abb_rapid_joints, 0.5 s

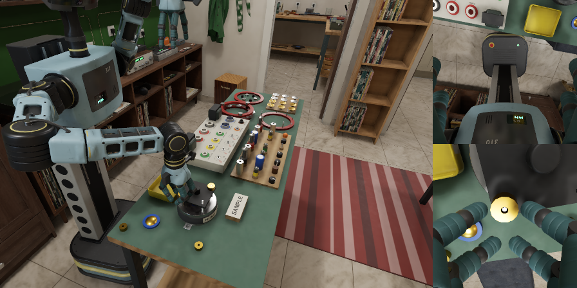R joints 97 57 -105 98 -87 80 -120, 494 -285 104, 0 0 -100, 94 -35 0, 29, tips 19 -23 131, 19 22 131, -19 11 128, -19 -12 128. L joints 154 -7 -128 46 -18 112 -46, 412 0 510, 0 0 -100, 0 -100 0, 112, tips 19 66 131, 19 -66 131, -19 -66 131, -19 66 131. Torso joints 672. Base. Camera 703 -811 680, -14 82 -56, 98 19 3
T_ROB_R: MoveAbsJ [97.4,57.4,-105.3,97.5,-87.5,80.2,-120.2], vmax, fine, tool0;
T_ROB_R: g_MoveTo 28.8;
T_ROB_R: Set_thumb [18.5,-22.9,130.5];
T_ROB_R: Set_index [18.6,22.1,131.0];
T_ROB_R: Set_middle [-18.6,11.4,128.1];
T_ROB_R: Set_ring [-18.6,-11.5,128.0];
T_ROB_L: MoveAbsJ [153.6,-6.5,-127.6,45.6,-18.4,111.8,-46.3], vmax, fine, tool0;
T_ROB_L: g_MoveTo 111.7;
T_ROB_L: Set_thumb [18.6,66.1,131.0];
T_ROB_L: Set_index [18.6,-66.1,131.0];
T_ROB_L: Set_middle [-18.6,-66.1,131.0];
T_ROB_L: Set_ring [-18.6,66.1,131.0];
Set_torso [671.9];
Set_base [0.0,0.0,0.0];

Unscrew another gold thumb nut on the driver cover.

T_ROB_R: MoveAbsJ [98.4,56.5,-106.8,101.3,-87.6,79.5,-38.1], vmax, fine, tool0;
T_ROB_R: g_MoveTo 29.0;
T_ROB_R: Set_thumb [18.6,-22.6,131.5];
T_ROB_R: Set_index [18.6,22.3,130.9];
T_ROB_R: Set_middle [-18.6,22.2,130.9];
T_ROB_R: Set_ring [-18.6,-22.3,130.7];
T_ROB_L: MoveAbsJ [153.7,-6.1,-127.4,46.7,-18.5,111.1,-46.1], vmax, fine, tool0;
Set_torso [674.5];
